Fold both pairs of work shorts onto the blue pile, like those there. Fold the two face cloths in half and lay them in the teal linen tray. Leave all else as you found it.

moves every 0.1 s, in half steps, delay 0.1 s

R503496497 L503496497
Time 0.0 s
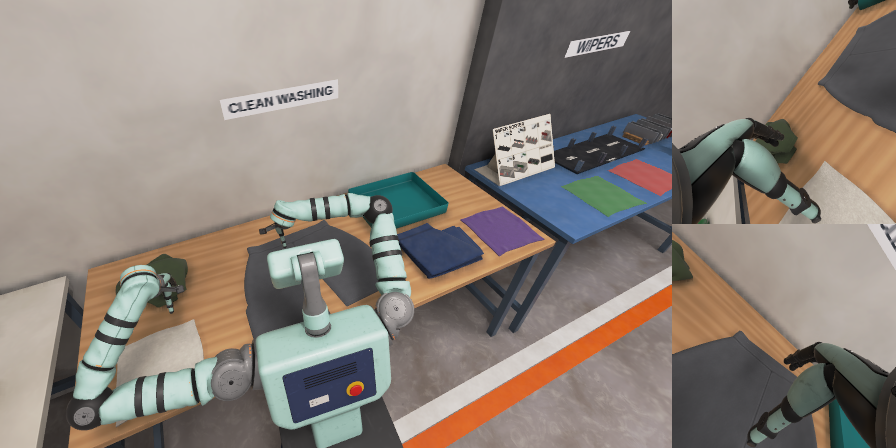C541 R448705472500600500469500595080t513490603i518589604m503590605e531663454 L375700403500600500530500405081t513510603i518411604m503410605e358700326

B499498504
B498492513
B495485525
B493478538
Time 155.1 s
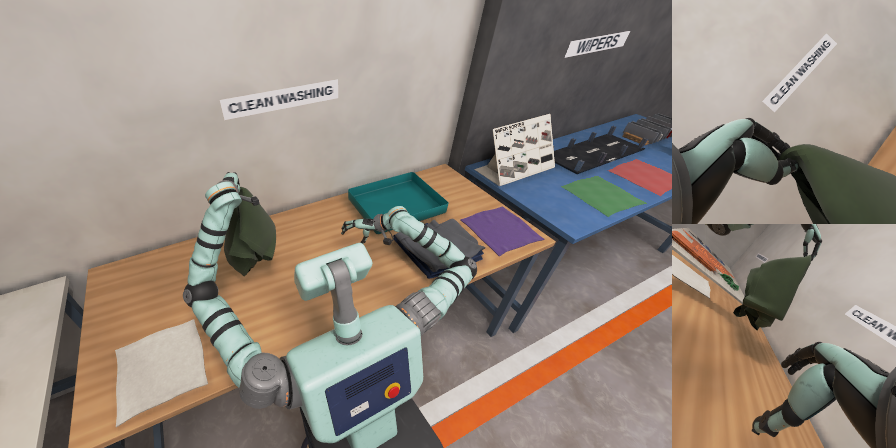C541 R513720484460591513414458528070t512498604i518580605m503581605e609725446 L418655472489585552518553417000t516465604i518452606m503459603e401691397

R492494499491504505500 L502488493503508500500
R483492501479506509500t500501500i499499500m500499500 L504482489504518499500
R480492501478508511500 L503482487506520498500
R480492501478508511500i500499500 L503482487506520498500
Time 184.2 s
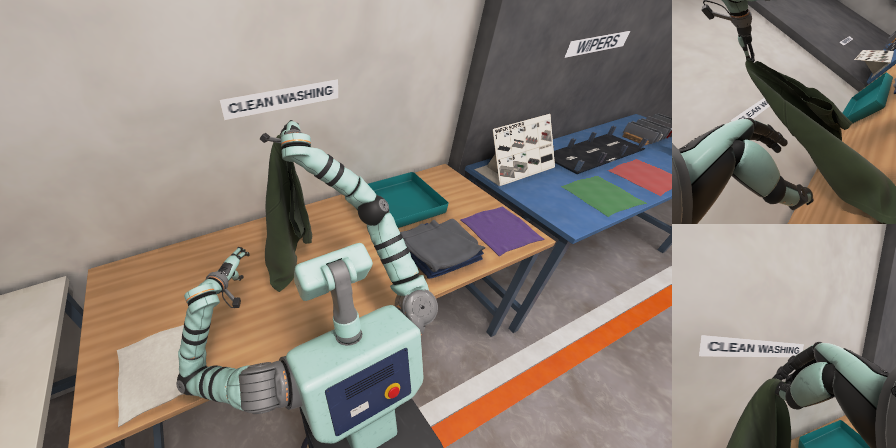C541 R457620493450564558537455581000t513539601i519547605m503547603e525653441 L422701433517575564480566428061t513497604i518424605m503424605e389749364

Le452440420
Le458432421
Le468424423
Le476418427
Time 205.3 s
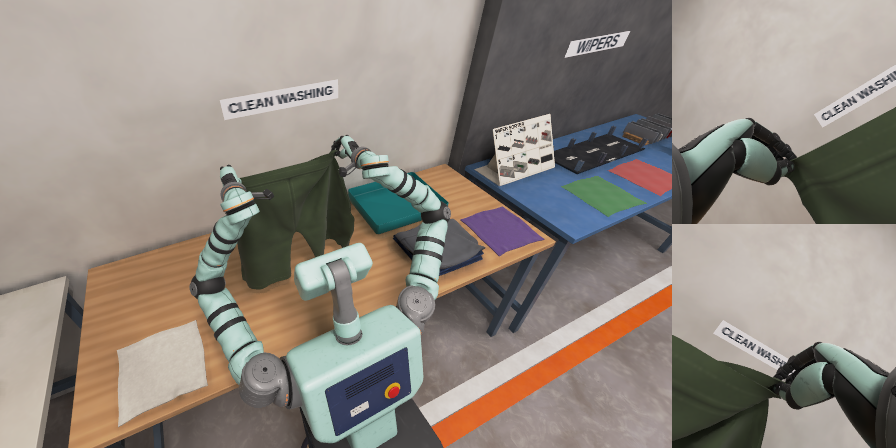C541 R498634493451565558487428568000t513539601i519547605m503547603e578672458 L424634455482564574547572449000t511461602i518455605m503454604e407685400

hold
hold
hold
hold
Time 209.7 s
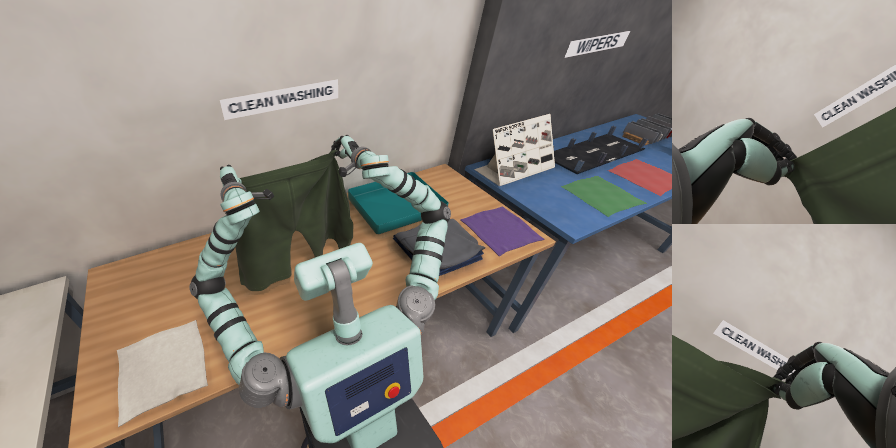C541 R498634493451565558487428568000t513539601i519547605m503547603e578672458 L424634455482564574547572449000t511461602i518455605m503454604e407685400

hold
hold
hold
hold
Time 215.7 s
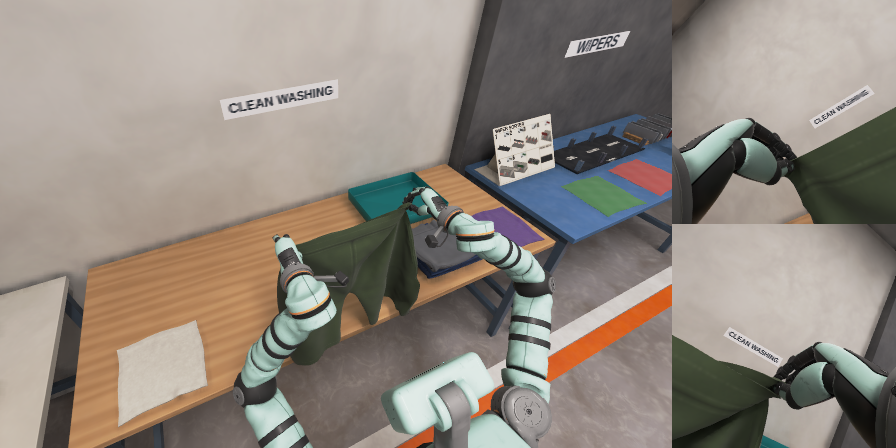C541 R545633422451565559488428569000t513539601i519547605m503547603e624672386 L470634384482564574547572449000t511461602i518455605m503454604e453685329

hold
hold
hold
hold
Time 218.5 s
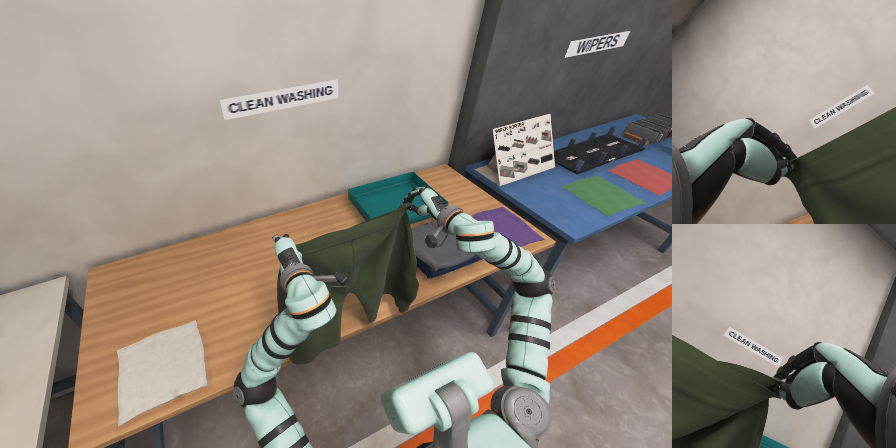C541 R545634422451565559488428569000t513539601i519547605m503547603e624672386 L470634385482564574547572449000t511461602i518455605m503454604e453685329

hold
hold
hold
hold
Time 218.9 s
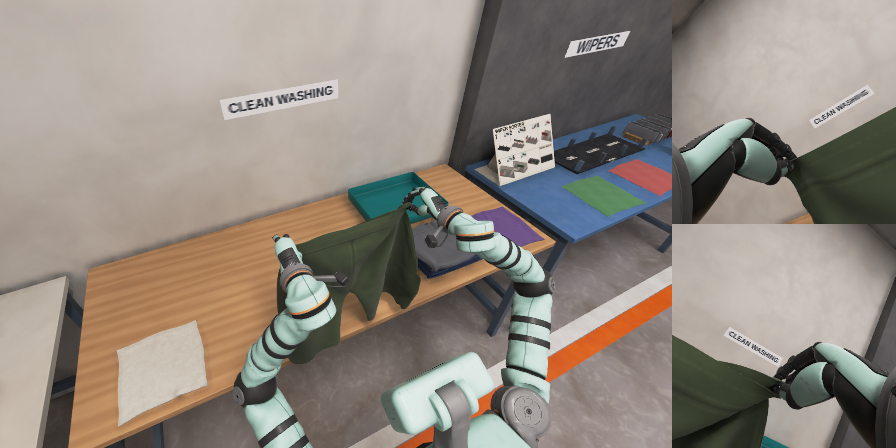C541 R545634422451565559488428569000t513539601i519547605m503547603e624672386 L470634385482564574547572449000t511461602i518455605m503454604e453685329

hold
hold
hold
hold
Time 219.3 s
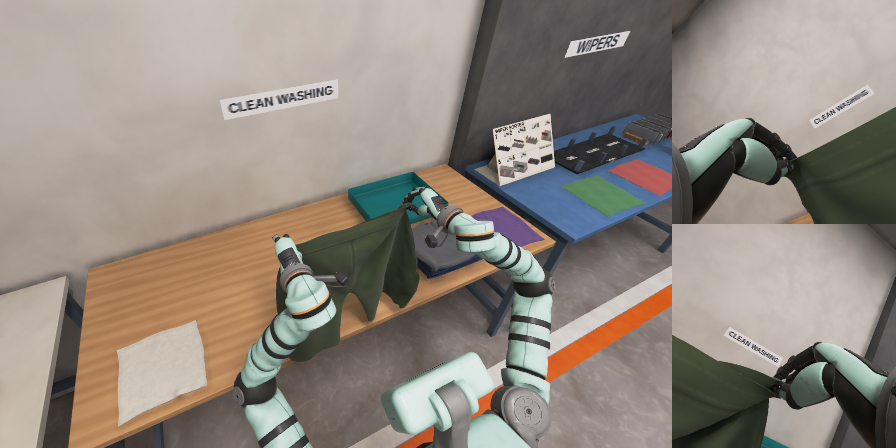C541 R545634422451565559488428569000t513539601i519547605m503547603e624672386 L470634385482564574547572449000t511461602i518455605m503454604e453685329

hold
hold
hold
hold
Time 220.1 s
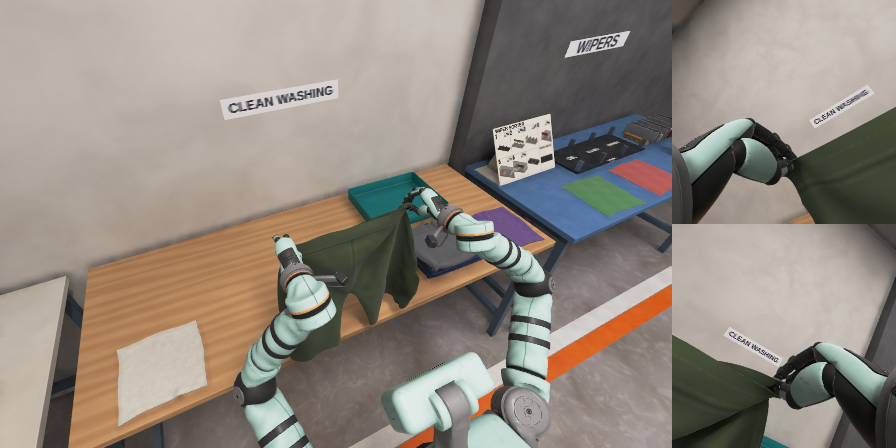C541 R545634422451565559488428569000t513539601i519547605m503547603e624672386 L470634385482564574547572449000t511461602i518455605m503454604e453686329

hold
hold
hold
hold
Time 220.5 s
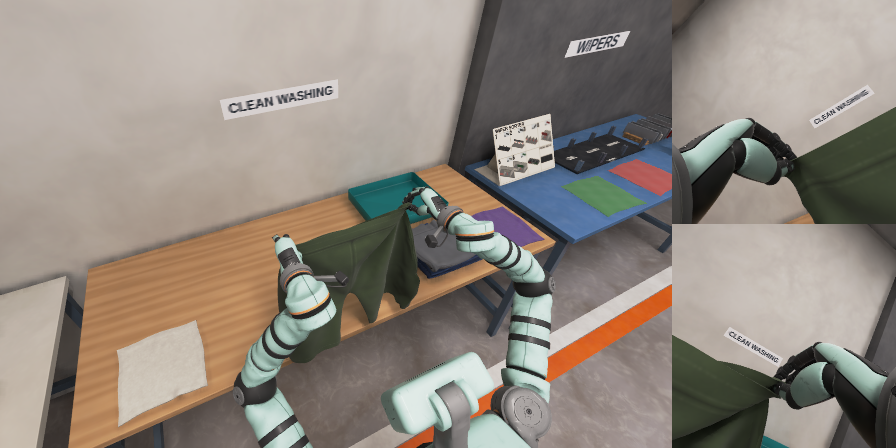C541 R545634422451565559488428569000t513539601i519547605m503547603e624672386 L470634385482564574547572449000t511461602i518455605m503454604e453686329

hold
hold
hold
hold
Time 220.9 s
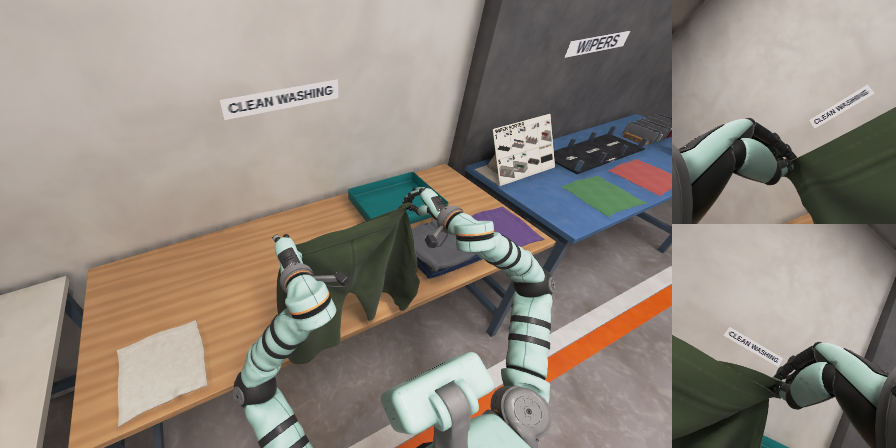C541 R545634422451565559488428569000t513539601i519547605m503547603e624672386 L470634385482564574547572449000t511461602i518455605m503454604e453686329

hold
hold
hold
hold
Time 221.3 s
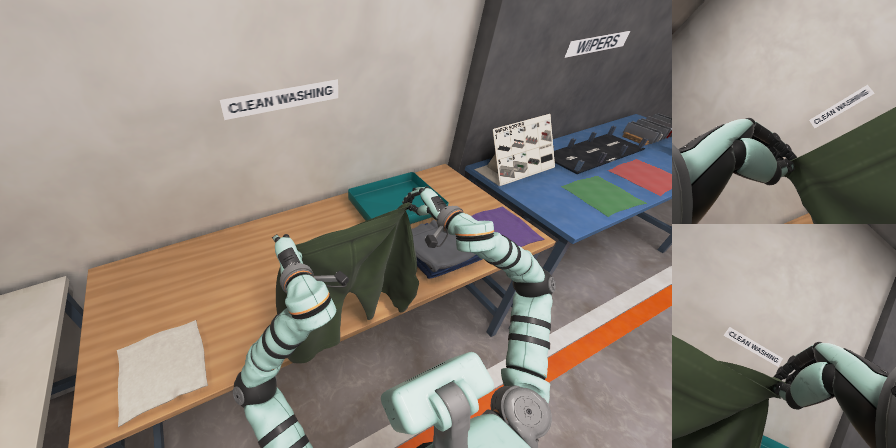C541 R545634422451565559488428569000t513539601i519547605m503547603e624672386 L470634385482564574547572449000t511461602i518455605m503454604e453686329

hold
hold
hold
hold
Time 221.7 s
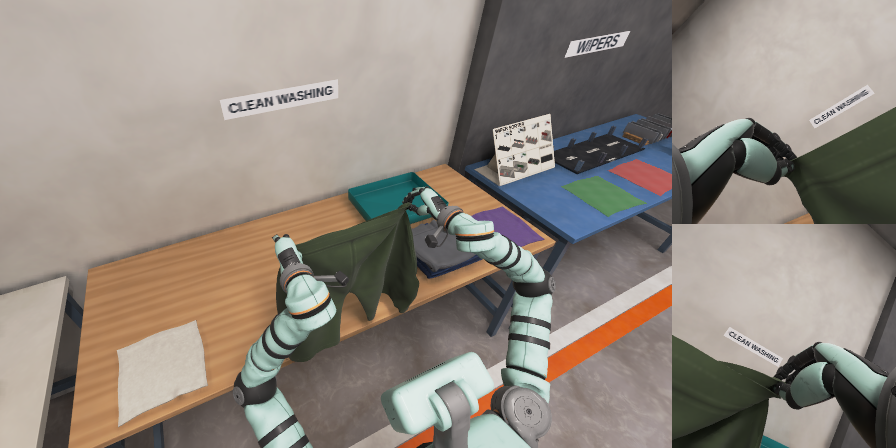C541 R545634422451565559488428569000t513539601i519547605m503547603e624672386 L470634385482564574547572449000t511461602i518455605m503454604e453686329

hold
hold
hold
hold
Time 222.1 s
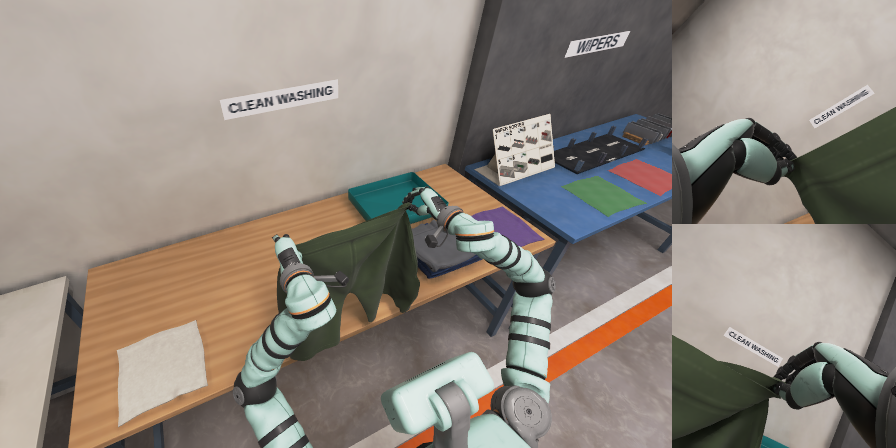C541 R545634422451565559488428569000t513539601i519547605m503547603e624672386 L470634385482564574547572449000t511461602i518455605m503454604e453686329

hold
hold
hold
hold
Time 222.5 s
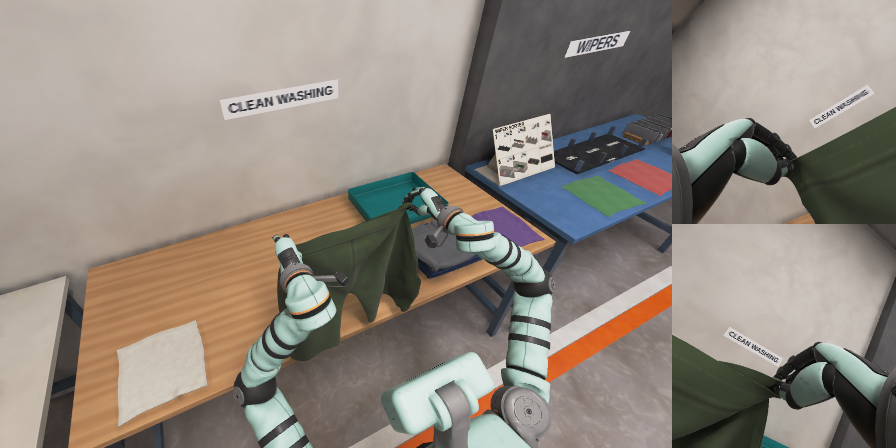C541 R545634422451565559488428569000t513539601i519547605m503547603e624672386 L470634385482564574547572449000t511461602i518455605m503454604e453686329

hold
hold
hold
hold
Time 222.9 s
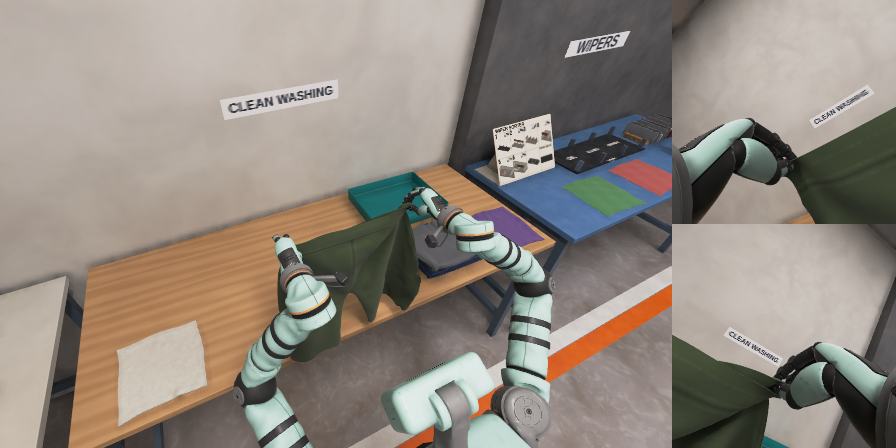C541 R545634422451565559488428569000t513539601i519547605m503547603e624672386 L470634385482564574547572449000t511461602i518455605m503454604e453686329

hold
hold
hold
hold
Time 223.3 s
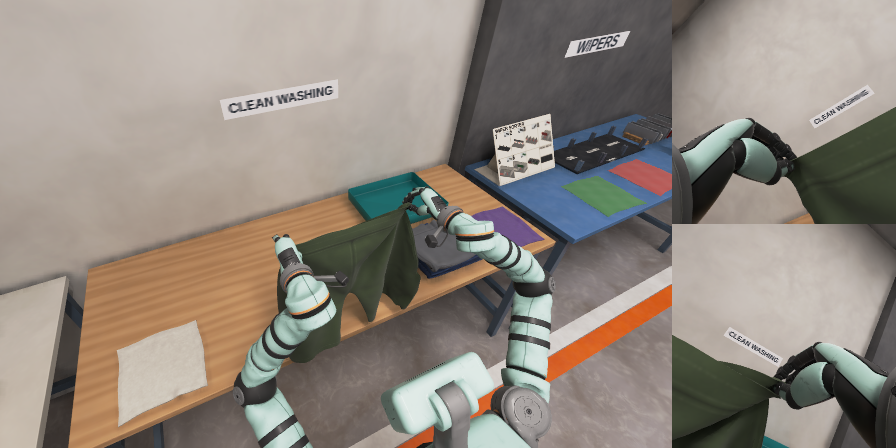C541 R545634422451565559488428569000t513539601i519547605m503547603e624672386 L470634385482564574547572449000t511461602i518455605m503454604e453685329

hold
hold
hold
hold
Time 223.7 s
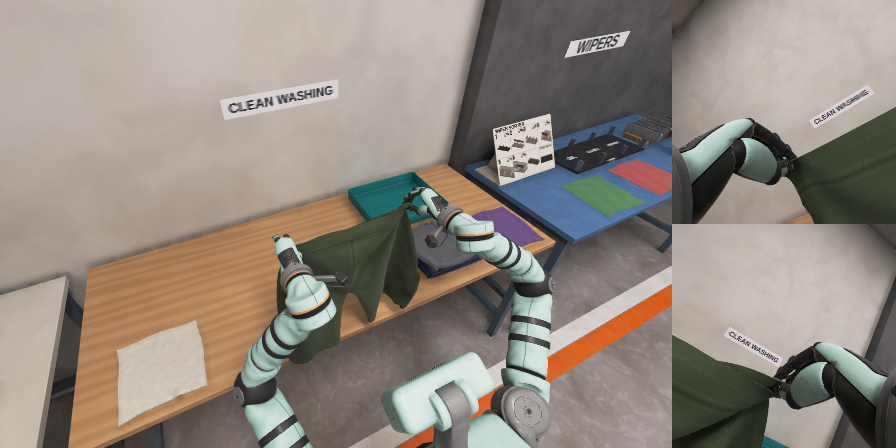C541 R545634422451565559488428569000t513539601i519547605m503547603e624672386 L470634385482564574547572449000t511461602i518455605m503454604e453685329

hold
hold
hold
hold
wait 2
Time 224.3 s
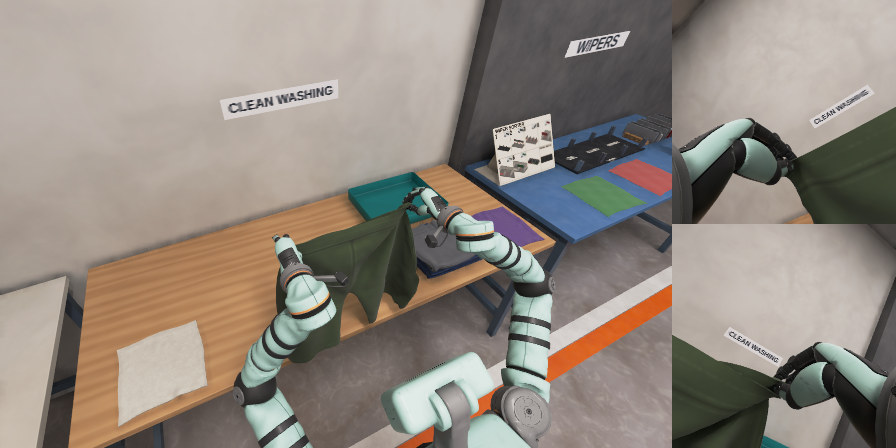C541 R545634422451565559488428569000t513539601i519547605m503547603e624672386 L470634385482564574547572449000t511461602i518455605m503454604e453686329

hold
hold
hold
hold
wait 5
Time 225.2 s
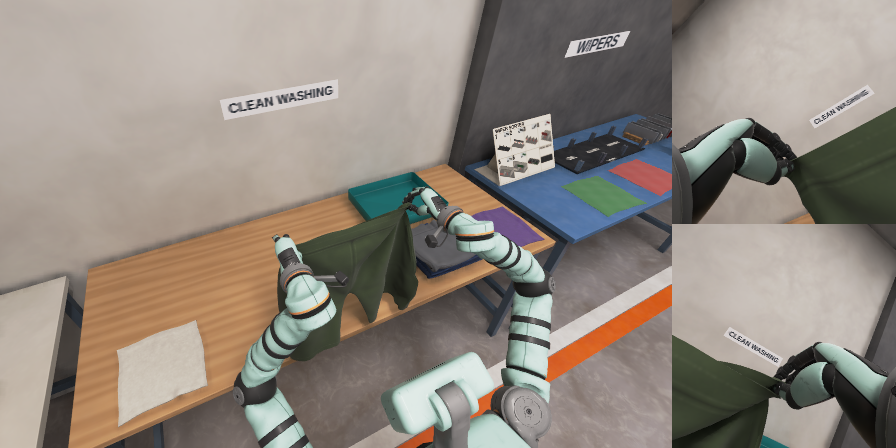C541 R545634422451565559488428569000t513539601i519547605m503547603e624672386 L470634385482564574547572449000t511461602i518455605m503454604e453686329

hold
hold
hold
hold
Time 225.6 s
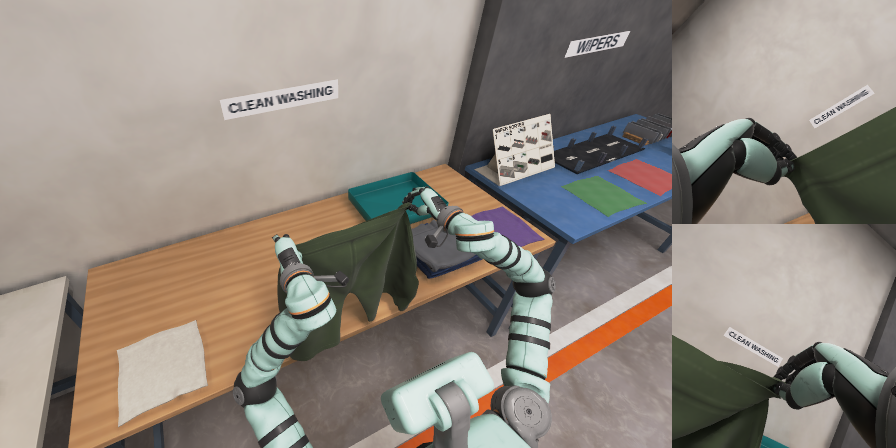C541 R545634422451565559488428569000t513539601i519547605m503547603e624672386 L470634385482564574547572449000t511461602i518455605m503454604e453686329

hold
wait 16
R502510475502500499500 L502512475500500503500
R503524453502500496500 L505526452
R504530448502498496500 L507528445500498503500e477518488
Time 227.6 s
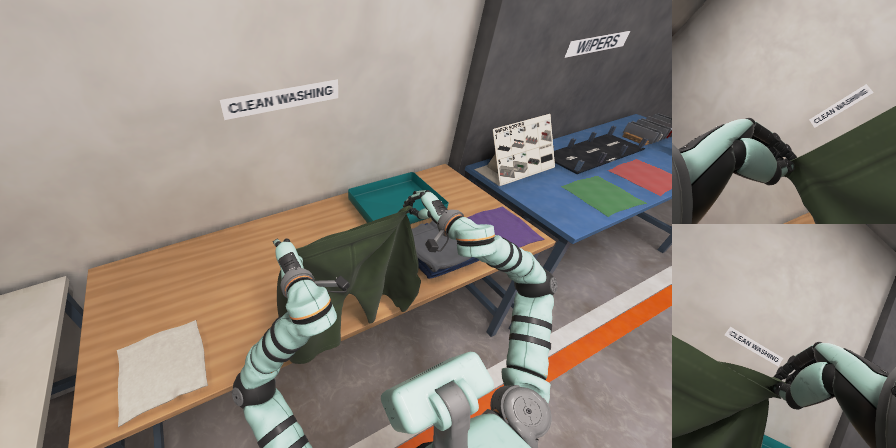C541 R545636419452565559487428568000t513539601i519547605m503547603e625672385 L471636382482564574546573449000t511461602i518455605m503454604e452687329

R505532449502498496500 L506530448497498503500e461504468
R503536456501500494500 L504536455494500502500e447494448
R502540462498500494500 L503542459494500502500e441490435
R503550472496498495500 L502552467493500501500e445494434
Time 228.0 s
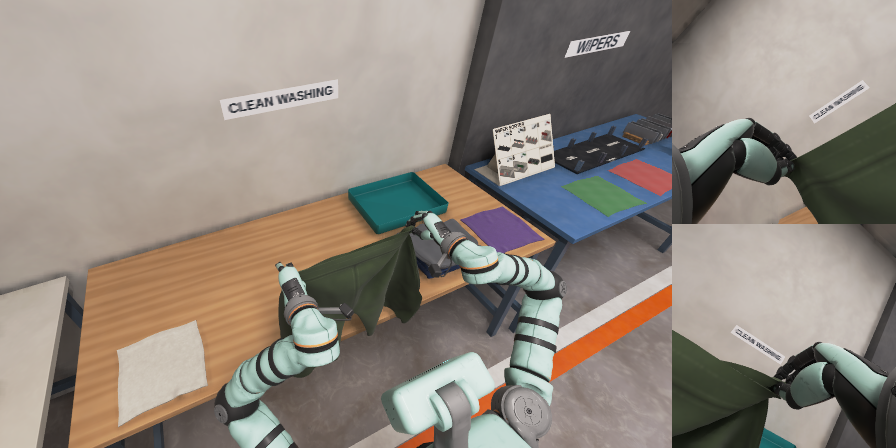C541 R546644409454565560484427567000t513539601i519547605m503547603e630672384 L472644372480565573544573448000t511461602i518455605m503454604e444688322

R502558480495498494500 L501558479492502499500e456500440
R501564489492498494500 L501564489490502498500
R501568494492498494500 L502570493489502496500
R502572499493498495500 L502572496491502495500
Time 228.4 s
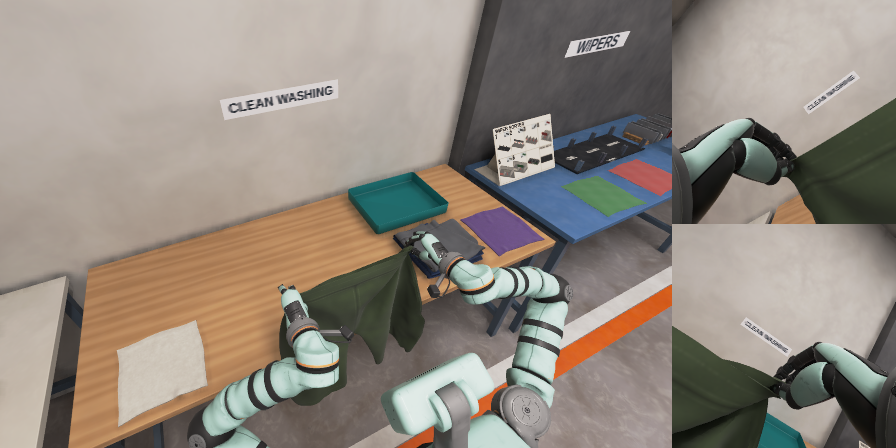C541 R546659405456569557481431570000t513539601i519547605m503547603e635675383 L472659368480569570544570444000t511461602i518455605m503454604e434688309

R500574497493498495500 L500572497492502496500e484546490
R500572497492498494500 L500574497490502498500e486550493
R500572497492498494500 L500574497490502498500e488548492
R502572499491498495500 L500572497490502498500e490548490
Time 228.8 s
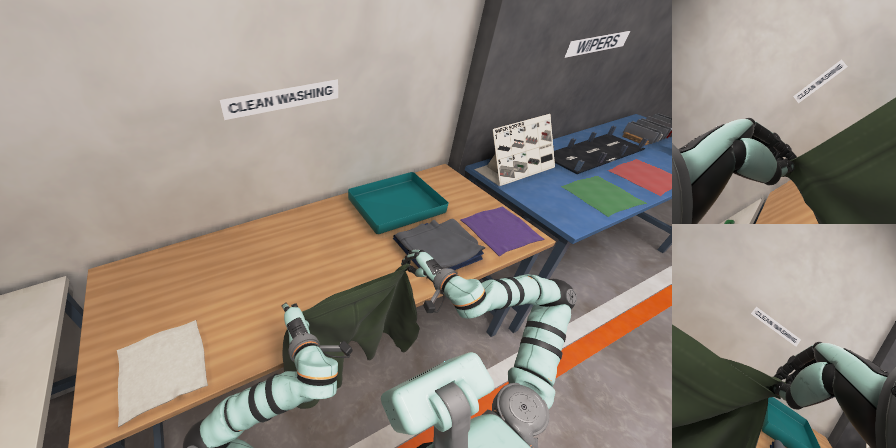C541 R546676405458574553477435573000t513539601i519547605m503547603e639680382 L472676368483574565545565439000t511461602i518455605m503454604e430697306

R500574500491498495500 L499574498490502498500e492552491
R500574500492498494500 L500574500489502496500e494556492
R498574501492498494500 L498574501489502496500e496560493
R498574504491498495500 L498574504492502496500e498564491
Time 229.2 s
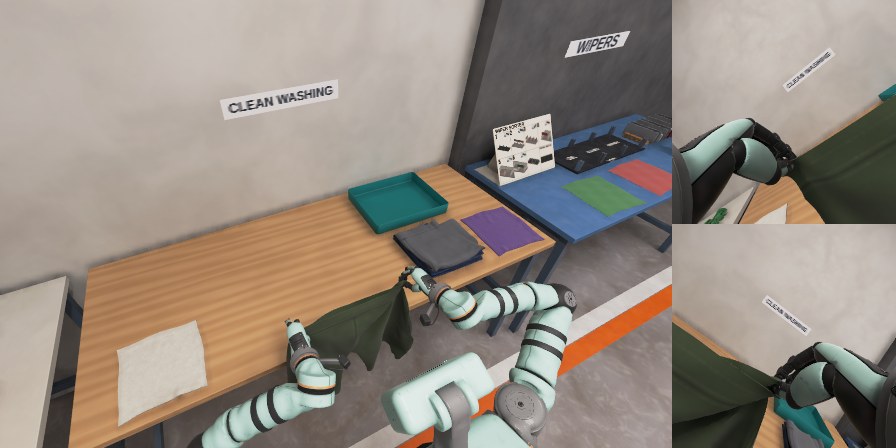C541 R546696406461579547473442577000t513539601i519547605m503547603e642686383 L472696368486579559546558433000t511461602i518455605m503454604e427711303

R497576505491498495500 L497576505491502495500e501566489
R496578508491498495500 L496578508489502496500e505572488
R495576509491498495500 L495578509489502496500e511580488
R493578511491498495500 L493578511491500495500e512576483
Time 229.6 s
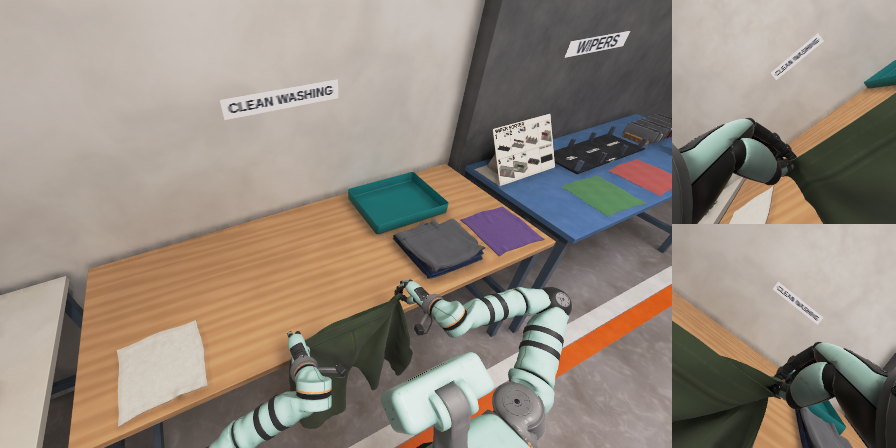C541 R545712408463583541470448580000t513539601i519547605m503547603e643691384 L471712370489583554546553429000t511461602i518455605m503454604e428722301

R493576514491498495500 L492576512492500496500e509562477
R491568518491498495500 L490568516492502496500
R491562520492498496500 L490560519492502496500
R488552526495498497500 L488550526492502496500
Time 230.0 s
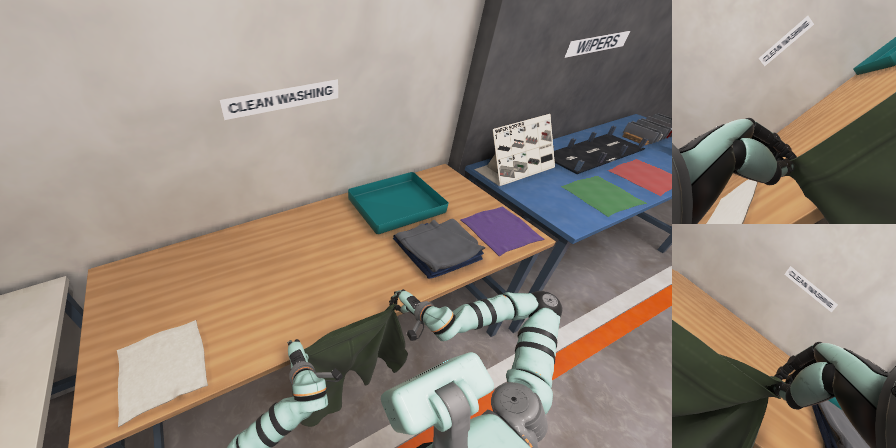C541 R543729411465587534467455583000t513539601i519547605m503547603e641699387 L469729374493587548547546425000t511461602i518455605m503454604e430736296

R484540531495500497500 L484542531495502497500
R482532535495500497500 L481532536496502498500
R481526539496498498500 L478526539496500498500
R480520542497498500500e476514512 L479520541497500497500
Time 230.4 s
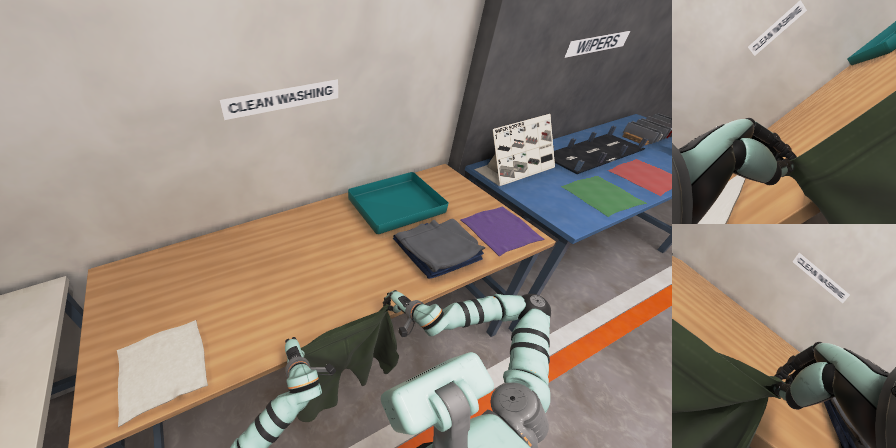C541 R539739419468590530465459585000t513539601i519547605m503547603e637705389 L465739382495590544547541422000t511461602i518455605m503454604e431740294

R479518543497500500500 L479516543497502497500
R477514545497500500500 L477514545
R477510545497500500500 L477512545499500498500
R477506545499500498500 L477508545499500498500
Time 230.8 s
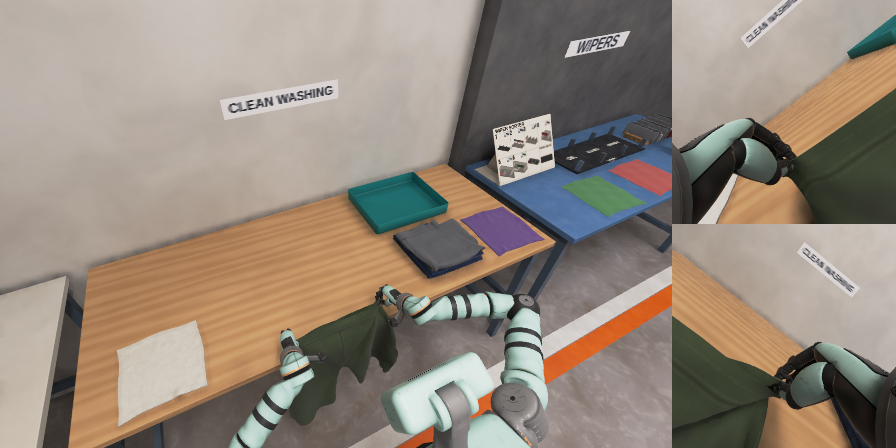C541 R534744429468591527464462585000t513539601i519546605m503547603e632709392 L460745392497591542548538421000t511461602i518455605m503454604e433741297

R478504546 L476502546499500498500
R477500547500500500500 L476498546
R477498547 L477496547500500500500
R477496547500500500500e463502512 L475496549
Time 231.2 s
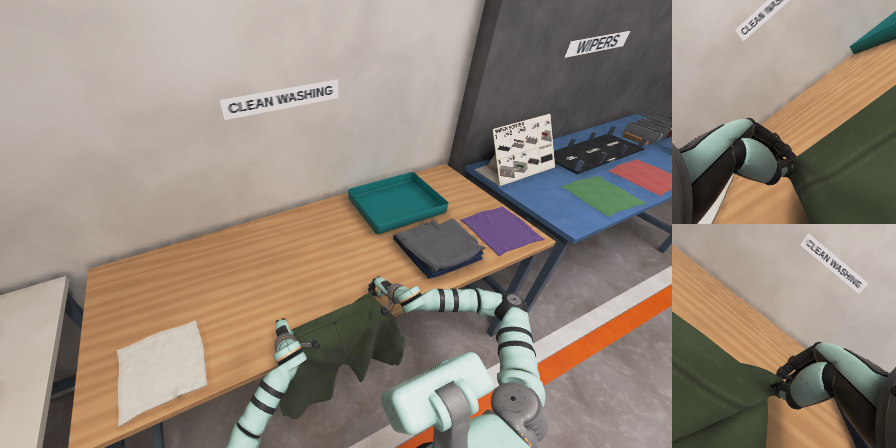C541 R528746441469592525464464586000t513539601i519546605m503547603e624712395 L454747404498592540548536420000t511461602i518455605m503454604e435740304

R475496549e460500512 L475494549500500500500
R475496549500500500500 L474492547
R478496549500500500500 L474492547502500499500
R477496547500500500500 L475496549
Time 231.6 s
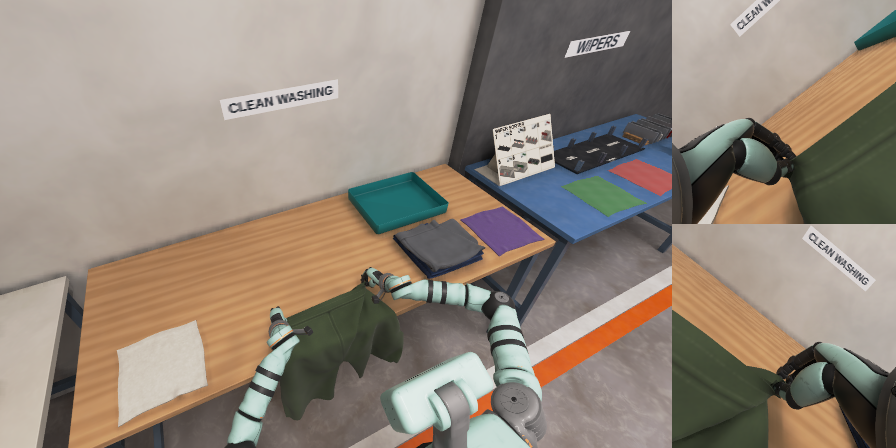C541 R522747453470592524463465586000t513539601i519546605m503547603e615712397 L448747415498592539548535419000t511461602i518455605m503454604e438737310

R477496547 L475496549500500500500
R477496547500500500500 L475494549
R479496543 L477494545500500500500
R488498526 L486494524e512478524
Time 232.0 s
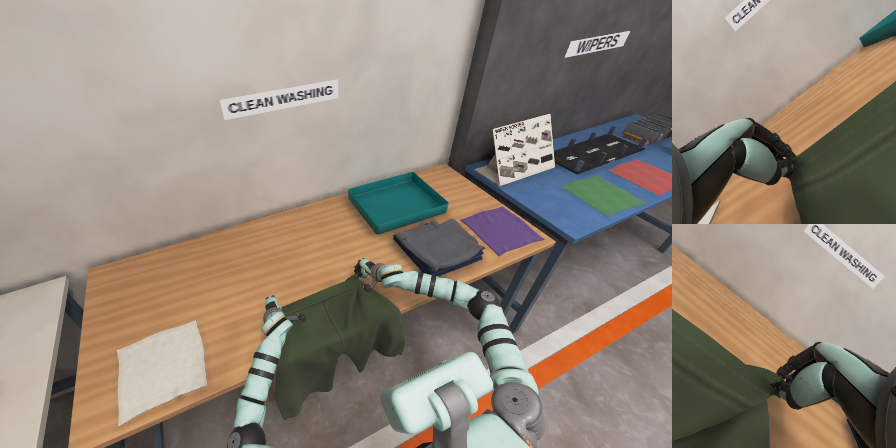C541 R517747463470593523463466586000t513539601i519546605m503547603e605712398 L443748426499593538548534419000t511461602i518455605m503454604e442733318

R498496507 L497492505e505488509
hold
R502494496500500500500
hold
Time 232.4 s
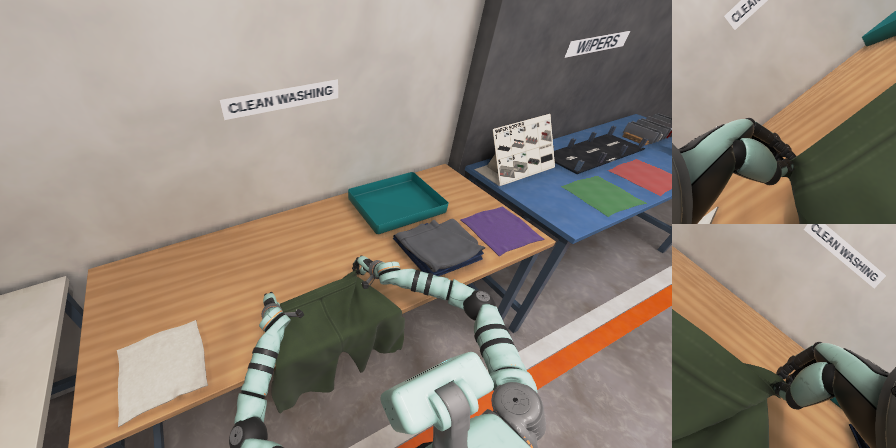C541 R516747464470592524463466586000t513539601i519546605m503547603e604712398 L442747427499592538548534419000t511461602i518455605m503454604e442732319

hold
hold
L500496497
hold
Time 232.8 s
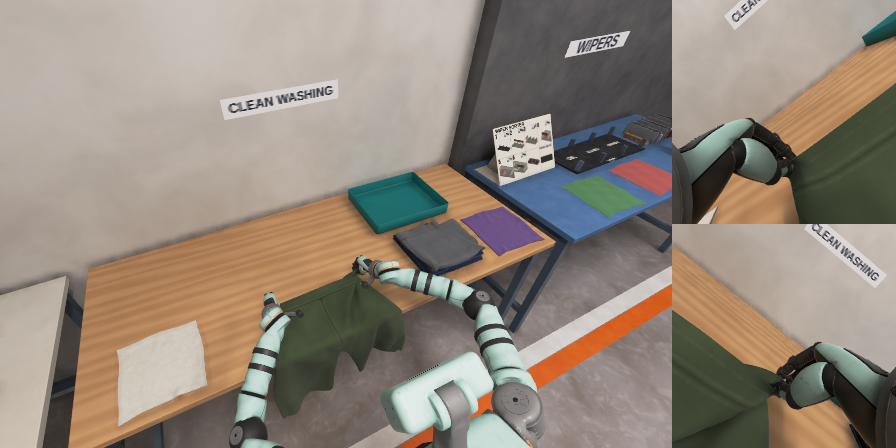C541 R516747464470593523463466586000t513539601i519546605m503547603e604712398 L442747427499592538548534419000t511461602i518455605m503454604e442732319

hold
hold
hold
hold
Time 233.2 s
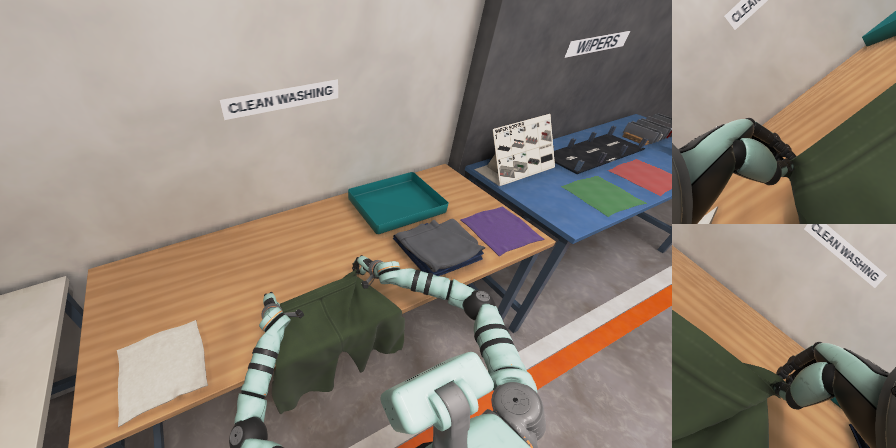C541 R516747464470593523463466586000t513539601i519546605m503547603e604712398 L442747427499592538548534419000t511461602i518455605m503454604e442732319

hold
hold
hold
hold
